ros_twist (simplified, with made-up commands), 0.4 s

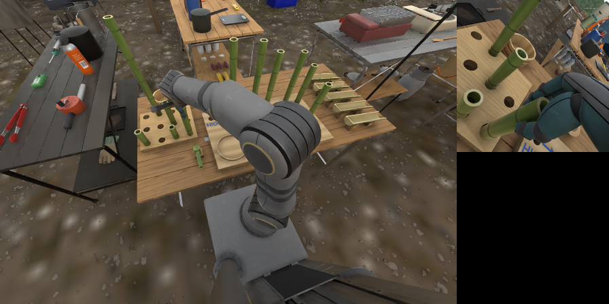R 485 180 154, 0 0 -100, 100 0 0, 21, tips 12 22 105, 19 55 106, 3 55 105. Base. Head -17 59. Camera 5 139 592, 50 -15 -86, -29 -96 0

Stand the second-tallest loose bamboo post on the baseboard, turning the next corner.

twist: {linear: {x: -0.024, y: -0.087, z: 0.081}, angular: {x: -0.01, y: -0.06, z: -0.37}}
gripper: {position: 0.006}
thumb: {thumb_x: -0.001, thumb_y: 0.005, thumb_z: -0.001}
index: {index_x: -0.002, index_y: -0.003, index_z: 0.000}
middle: {middle_x: 0.000, middle_y: 0.000, middle_z: 0.000}
cmd_vel: {linear: {x: 0.000, y: 0.000}, angular: {z: 0.000}}
head: {pan: 0.00, tilt: 0.00}
